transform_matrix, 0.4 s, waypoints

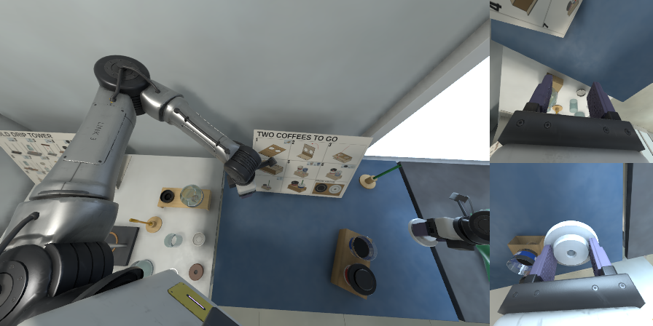R 545 -472 942, 0 0 -100, 30 -95 1, 56. L 363 126 978, 0 0 -100, -68 -74 0, 60. Base. Camera 213 31 1522, 38 22 -90, 51 -86 0
right matrix: 0.953 0.302 0.003 0.545 0.302 -0.953 -0.005 -0.472 0.002 0.005 -1.000 0.942; gripper: 0.056
left matrix: 0.735 -0.678 0.000 0.363 -0.678 -0.735 -0.002 0.126 0.001 0.002 -1.000 0.978; gripper: 0.060
base: 0.000 0.000 0.000

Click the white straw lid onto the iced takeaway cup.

right matrix: 0.953 0.302 -0.002 0.443 0.302 -0.953 0.003 -0.368 -0.001 -0.003 -1.000 0.943; gripper: 0.051
left matrix: 0.734 -0.679 0.000 0.363 -0.679 -0.734 -0.002 0.126 0.002 0.002 -1.000 0.978
